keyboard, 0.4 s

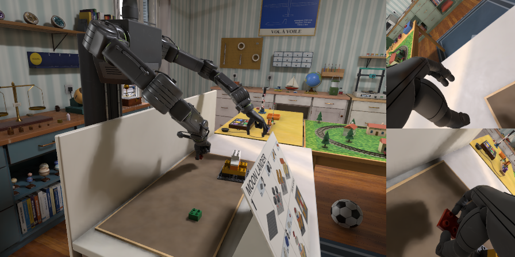R 42 428 1027, 0 100 0, 29 0 96, 18, tips 14 18 91, 14 60 91, 5 37 61, -8 33 54, -18 33 48. L 317 331 1128, 0 100 0, -96 0 28, 56, tips 13 -5 104, 20 -73 105, 5 -73 105, -9 -33 56, -18 -32 50. Base. Camera 481, 1 27 96, 100 -3 0

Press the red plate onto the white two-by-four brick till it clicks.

R> d24 r40 s11 e14 x1 L> x1
